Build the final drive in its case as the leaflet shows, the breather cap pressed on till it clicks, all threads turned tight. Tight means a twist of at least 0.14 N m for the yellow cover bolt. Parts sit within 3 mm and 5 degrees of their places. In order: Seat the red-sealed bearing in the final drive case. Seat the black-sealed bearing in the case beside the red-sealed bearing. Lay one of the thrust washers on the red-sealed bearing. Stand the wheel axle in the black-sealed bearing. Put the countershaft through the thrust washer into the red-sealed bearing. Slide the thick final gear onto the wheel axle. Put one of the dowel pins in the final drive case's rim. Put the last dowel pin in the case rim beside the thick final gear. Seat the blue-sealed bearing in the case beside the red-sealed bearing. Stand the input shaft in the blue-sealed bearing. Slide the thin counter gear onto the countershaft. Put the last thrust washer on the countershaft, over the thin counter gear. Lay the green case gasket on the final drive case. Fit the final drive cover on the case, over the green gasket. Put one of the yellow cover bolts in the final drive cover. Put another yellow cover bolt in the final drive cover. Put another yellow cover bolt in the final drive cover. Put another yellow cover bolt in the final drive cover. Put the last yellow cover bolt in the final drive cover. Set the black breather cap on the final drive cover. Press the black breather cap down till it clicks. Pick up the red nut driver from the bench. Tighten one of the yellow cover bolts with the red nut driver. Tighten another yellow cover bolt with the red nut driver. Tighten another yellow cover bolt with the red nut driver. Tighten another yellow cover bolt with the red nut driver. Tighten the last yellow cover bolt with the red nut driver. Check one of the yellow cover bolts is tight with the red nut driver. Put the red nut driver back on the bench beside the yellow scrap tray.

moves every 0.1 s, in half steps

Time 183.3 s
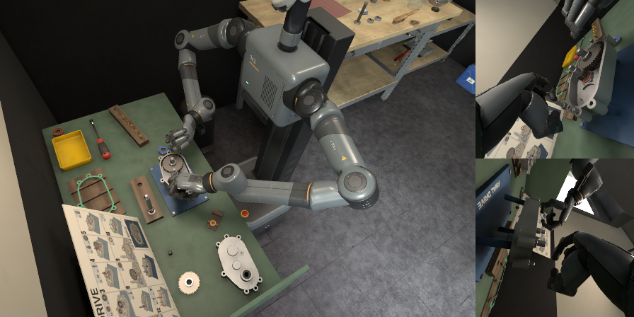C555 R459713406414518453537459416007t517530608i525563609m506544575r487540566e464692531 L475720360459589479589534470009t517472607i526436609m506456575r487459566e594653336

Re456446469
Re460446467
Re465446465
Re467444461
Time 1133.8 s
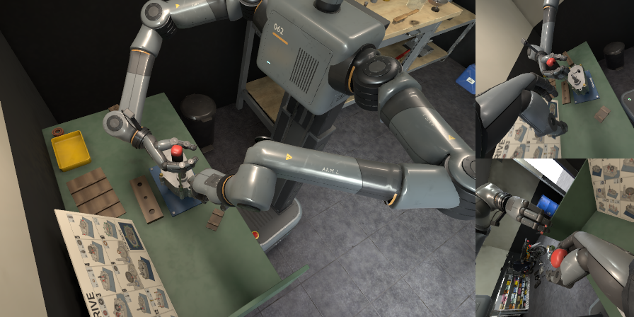C555 R486668365598500518516537408016t517531623i525564624m506562625r486563621e455626459 L503663331500600501578501438058t516491624i527416625m506416625r487460567e607596307

R500500502t500503500i500496500m500494500r500495500
Rt500504500i500496500m500494500r500495500
Rt500499500i500496500m500494500r500501500
R500500498502510500500i500496500m500494500r500501500
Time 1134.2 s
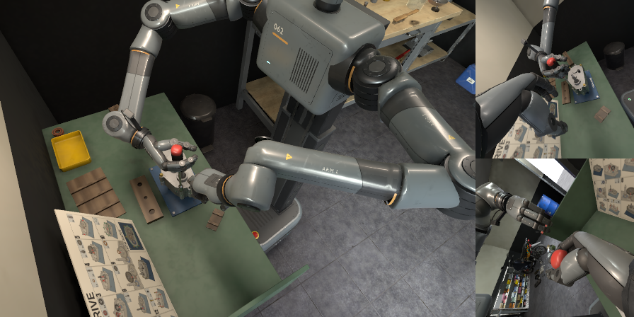C555 R486668365598500517516537408008t517533623i525559625m506555625r486560621e455626458 L503663330500600501579501438058t516491624i527416625m506416625r487460567e607596307

R500498494502528500500i500495500
R501498492500548500500i500495500
R501498488498564498500i500495500e507502593
R497498486498572498500t500501500i500498500e511498589
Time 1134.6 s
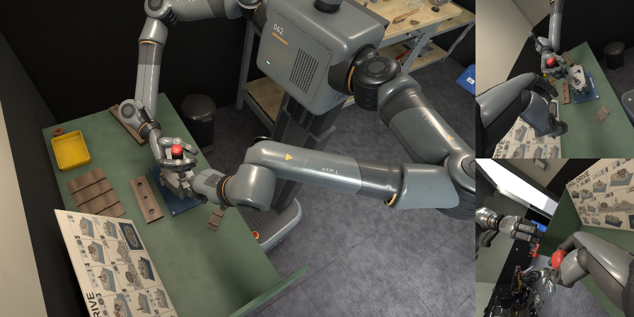C555 R486668361598500479481536409005t517531623i524554625m506551625r486560621e455626473 L503663331500600501578501438058t516491624i527416625m506416625r487460567e607596307

R495500486500572498500t501510498i500496498m500497498r500499499
R497502488502564500500t502518495i499493496m500495497r500498499
R497502490502552500500t502521493i499491496m500493497r500497499
R496502496502532498500r500498500
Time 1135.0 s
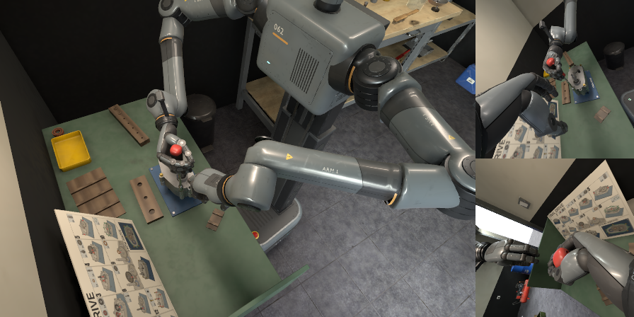C555 R485668357581500441445537425000t517540622i524550623m506547623r486560620e462634489 L503663331500600501578501438058t516491624i527416625m506416625r487460567e607596307

R498502500500514498500
Ri499493497m500496498
Ri499492497
Rr500497499
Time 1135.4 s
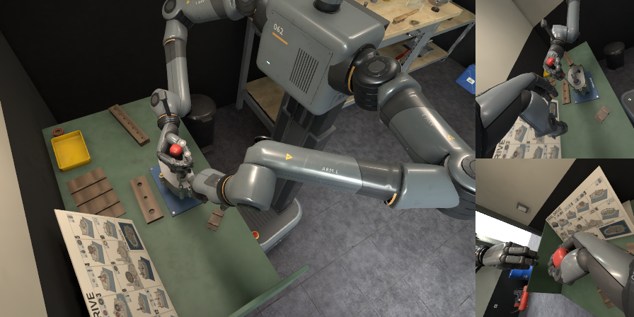C555 R484668357579500438443536427000t517540622i524550623m506547623r486560621e465638491 L503663331500600501579501438058t516491624i527416625m506416625r487460567e607596307

R500502496502512498500
R499502492500530498500t502515494m500496498
R497500490500548498500
R493500491500564498500
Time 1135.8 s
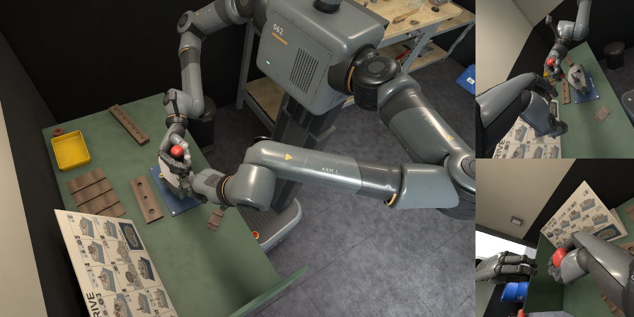C555 R483668355561501421426536443000t517540622i524550623m506546623r486560620e476652495 L503663331500600501579501438058t516491624i527416625m506416625r487460567e607596307

R486500493500572496500e704650481
R482500495500574496500e716618450
R484500495500566496500r500498500e700576433
R486502497500554496500e662540432
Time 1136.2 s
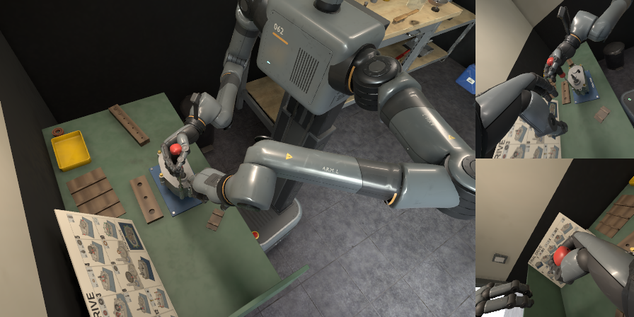C555 R477668353516502401408535485000t519548618i524555625m506543621r486562621e518677487 L503663331500600501578501438058t516491624i527416625m506416625r487460567e607596307

R496500498498534494500t501508497i499487495m500502500r500498499e602516452
R506496498497516492500t500504499r500497499
hold
Rr500498500
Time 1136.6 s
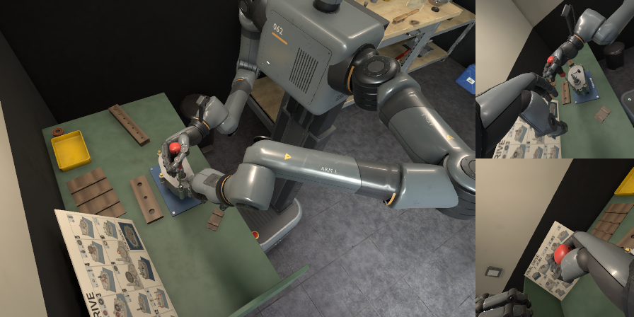C555 R476669353506501400406534495000t519550618i524557626m506544621r486562621e531679482 L503663331500600501578501438058t516491624i527416625m506416625r487460567e607596307

hold
hold
hold
hold
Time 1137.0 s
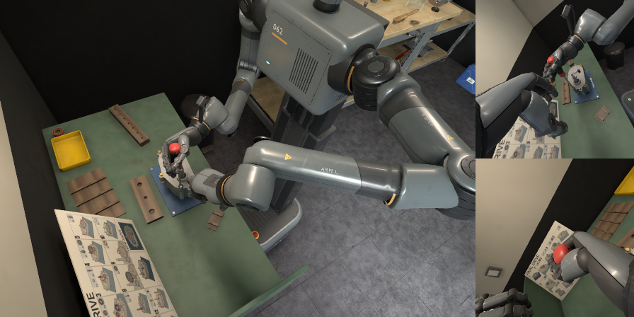C555 R476669353506501400406534495000t519550618i524557626m506543621r486563621e532679481 L503663330500600501578501438058t516491624i527416625m506416625r487460567e607596307

hold
hold
hold
hold
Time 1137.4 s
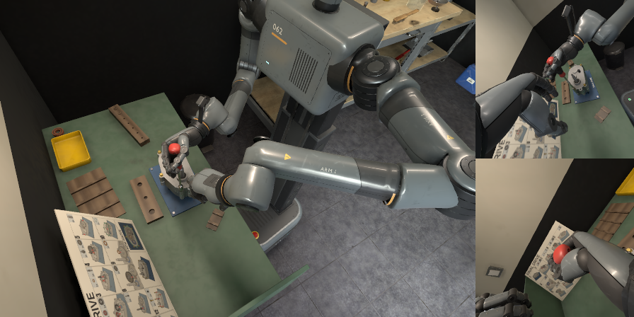C555 R476669353506501400406533494000t519550618i524557626m506544621r486563621e532679481 L503663330500600501579501438058t516491624i527416625m506416625r487460567e607596307

hold
hold
hold
hold
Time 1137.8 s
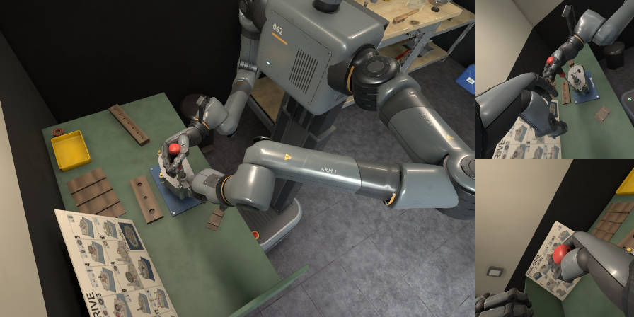C555 R476669353506500400406533494000t519550618i524557626m506544621r486563621e532679481 L503663330500600501579501438058t516491624i527416625m506416625r487460567e607596307

hold
hold
hold
hold
R510496499501502492500t500502500i499486495m500503501r500498499
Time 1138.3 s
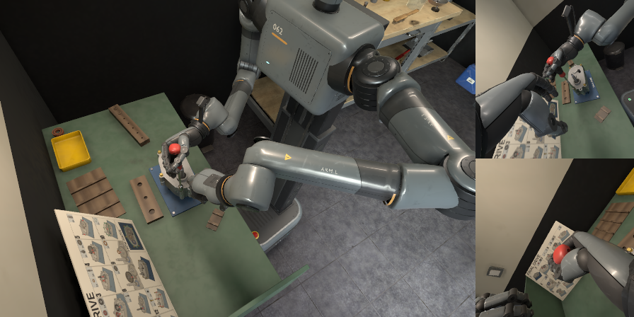C555 R476669353506500400406533494000t519550618i524557626m506544621r486563621e532679481 L503663330500600501579501438058t516491624i527416625m506416625r487460567e607596307

R512496499500500494500t499492503i500495497m500511502r500501500
R514498499500494498500t498480505i501507499m500516502r500505500
R512498499500484502500t497476505i501513499m500519502r500505500
R510498499500470504500i501511500m500515502r500504500e402488545
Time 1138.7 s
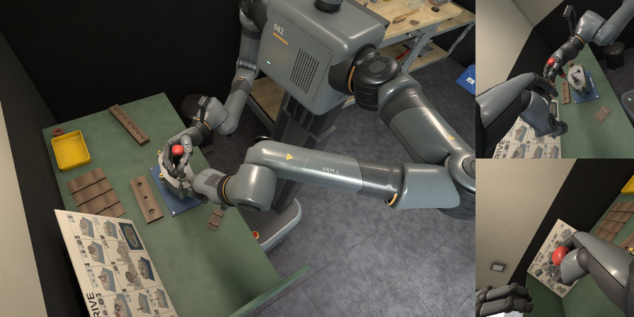C555 R478668353510500401405531490002t518539621i525559625m506556623r486566621e529678483 L503663330500600501579501438058t516491624i527416625m506416625r487460567e607596307

R510500501498456504500m500510501
R510502505498440504500r500501500
R513500509498428504500m500503500
R513498511500422502500
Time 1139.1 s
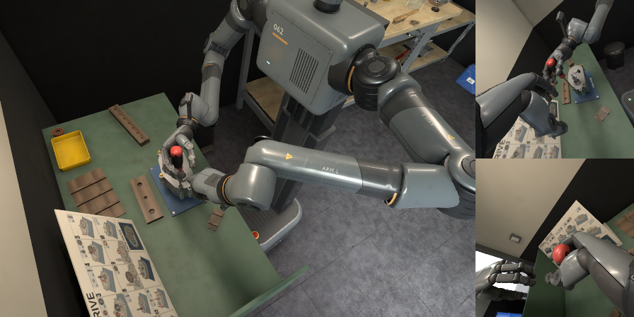C555 R483668354552499415418526450027t516525624i526569625m506568624r485569621e494666494 L503663331500600501578501438058t516491624i527416625m506416625r487460567e607596307

R511498513500420502500
R505498516502420500500
R501500518504420500500
R499500520506420500500e427412402
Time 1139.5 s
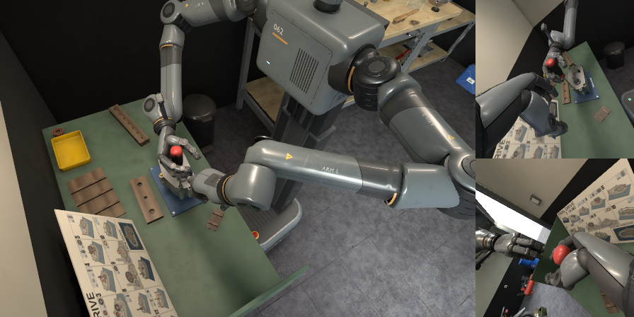C555 R487668358591499458460526412028t516525624i526569625m506569624r485569621e462637484 L503663331500600500579501438058t516491624i527416625m506416625r487460567e607596307

R500498522508420501500e454444392
R502498520510426501500
R501500516512438503500
R501500510510456503500
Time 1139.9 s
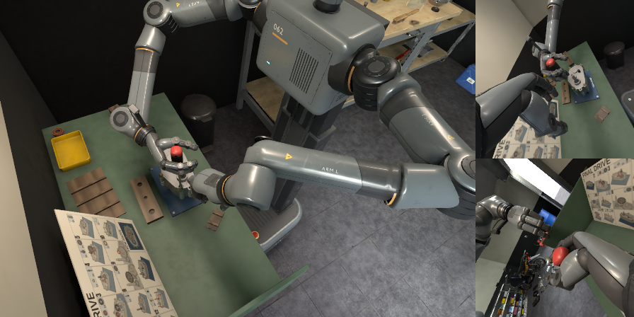C555 R487668364600500509508532406028t516525624i526569625m506569624r485569621e455628463 L503663331500600500579501438058t516491624i527416625m506416625r487460567e607596307

R502500504504478502500
hold
R500500504
hold
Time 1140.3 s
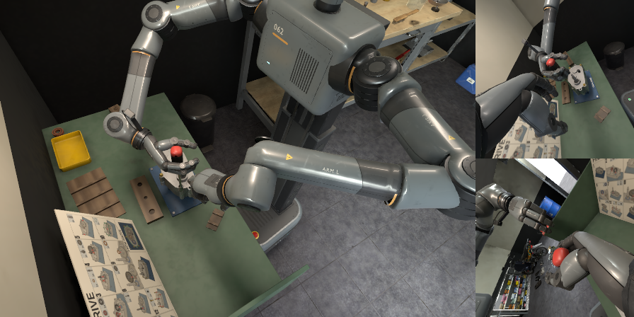C555 R487668365598500518517534407028t516525624i526569625m506569624r485569621e455627459 L503663331500600501578501438058t516491624i527416625m506416625r487460567e607596307

R500500502502500500500t500506500i499494500m500495500r500495500
R498502500506502500500
R498502500508502501500i499493500m500495500r500495500
Rt500505500i499493500m500495500r500495500
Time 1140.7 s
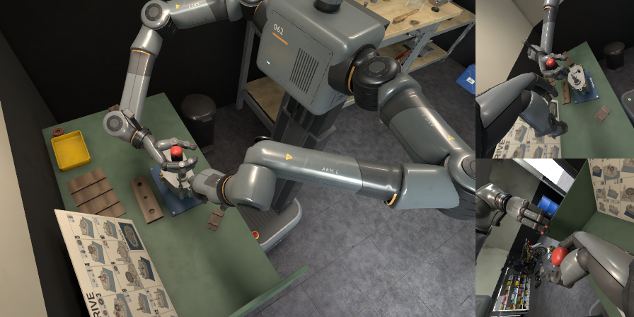C555 R486668365599500517516537408018t516530624i525563625m506565624r486564621e455626459 L503663330500600501578501438058t516491624i527416625m506416625r487460567e607596307

R500498502502498500500t500504500i499493500m500495500r500495500
Rt500504500i499493499m500495500r500495500
R500500500500498500500t500505500i499493499m500495500r500495500
Rt500505500i499494500m500495500r500495500
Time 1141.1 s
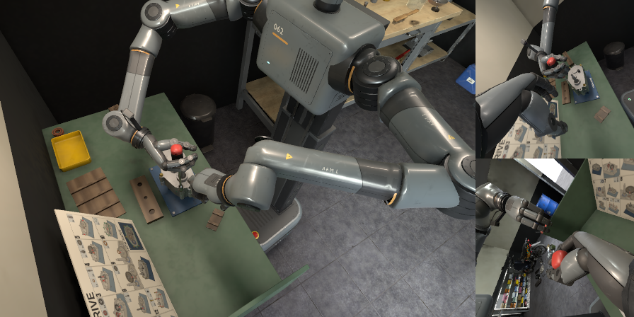C555 R486668366598500518517538409006t516534624i524555625m506559625r486559621e455626458 L503663331500600501578501438058t516491624i527416625m506416625r487460567e607596307

R500500500500506500500t500505500m500495500r500495500
R500500496500524500500t501506500m500495500r501494500
R499500492500542502500i500498499m500498500r501494499
R499500490502560500500t502508498i500495498m500499499r501493499e504494587
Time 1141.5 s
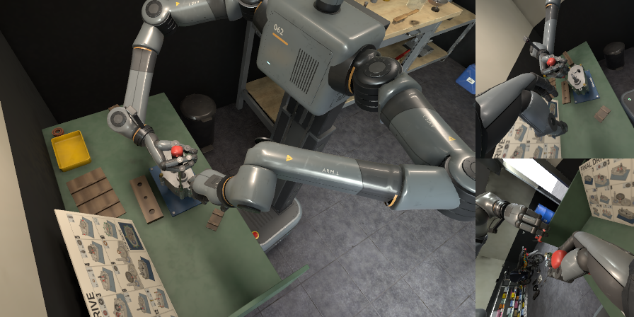C555 R486668363600501502502536407000t515536625i524552625m506553625r487556622e455626466 L503663330500600501579501438058t516491624i527416625m506416625r487460567e607596307

R501500490502570498500t503514495i499493497m500497498e509494593
R501504490502574496500t503518494i499493497m500496498e521514592
R501504490504568494500e536540587
R499506492506556494500i500496498r500498499e547562570
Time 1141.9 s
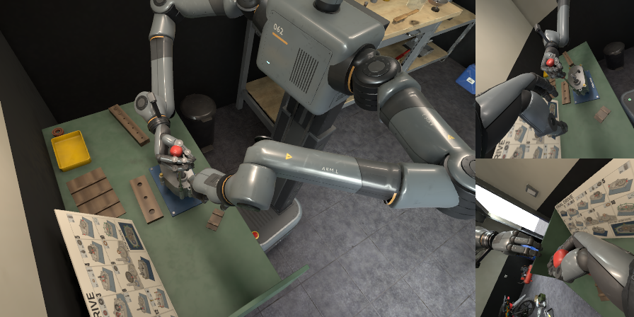C555 R485667359591501458460534415000t515540623i524547624m506552624r487553622e459629485 L503663331500600501578501438058t516491624i527416625m506416625r487460567e607596307

R498508496505540492500i500495498r501493499e545560547
Rr500494498e526536524
R498516502505508492500r501492497
Rt506508498
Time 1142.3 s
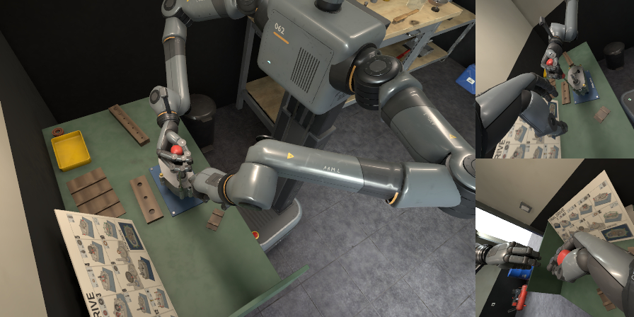C555 R484665357579504439442534426000t512546620i523541621m506559627r486560623e464636491 L503663331499600501578501438058t516491624i527416625m506416625r487460567e607596307

Rt506507499i500503501r501493497
R498500496498500498500r500494498
Rr500494498
Rr500495498
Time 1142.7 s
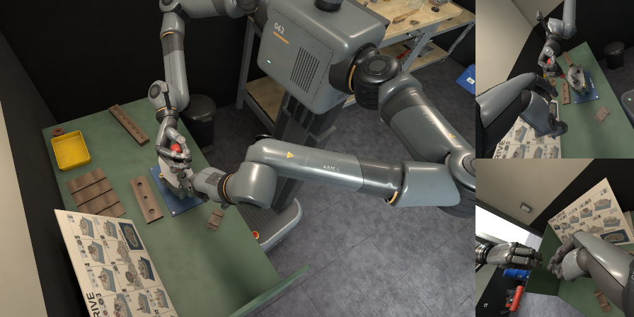C555 R485662357579507439441532426000t513549620i523542621m506560627r486558621e462633491 L504663331499600500578501438058t516491624i527416625m506416625r487460567e607596307

R494506498502500500500r500497499
R488510499
R488512497t505503499r500499500
Rt503499500i500502501m500489495
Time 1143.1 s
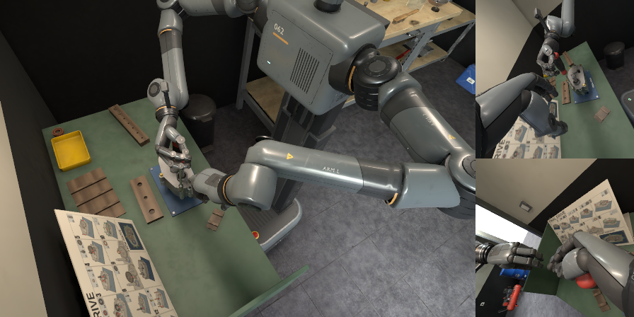C555 R484662357579511440440533427000t513550620i523544622m506561628r487555620e461630491 L503663331500600501579501438058t516491624i527416625m506416625r487460567e607596307

Rt503501499 L500500500
Rt501493502i500506503m500493497r500501500
hold
Rt501494501i500505502
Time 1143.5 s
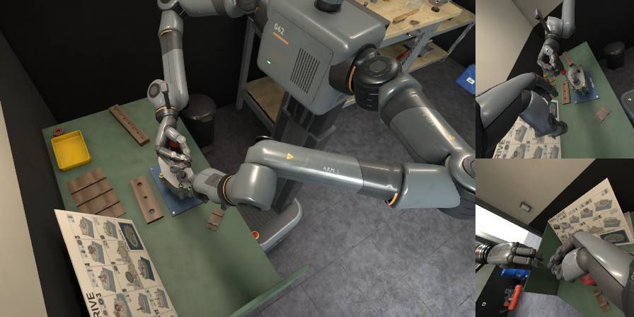C555 R484662357579509440440533427000t513545621i524549624m506557626r487556620e462631491 L503663331499600501579501438058t516491624i527416625m506416625r487460567e607596307

Ri500502501
Rt501503498i500498499m500494497
Rt501510497i499494498m500495498
Rt501510497m500496498r500499500
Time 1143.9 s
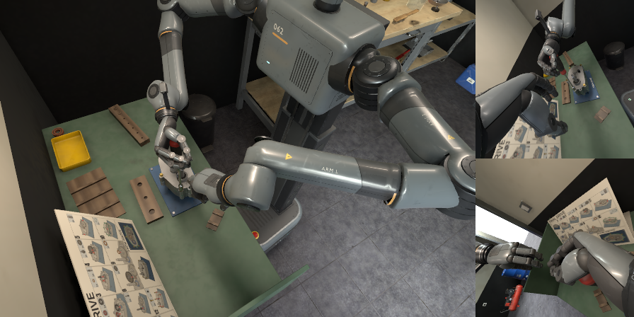C555 R484662357579509440440533427000t514544620i524552625m506555625r487556620e462631491 L503663331500600501579501438058t516491624i527416625m506416625r487460567e607596307

Ri499493498
Ri500496499m500491496
Rt501495502i500503501m500492496
hold
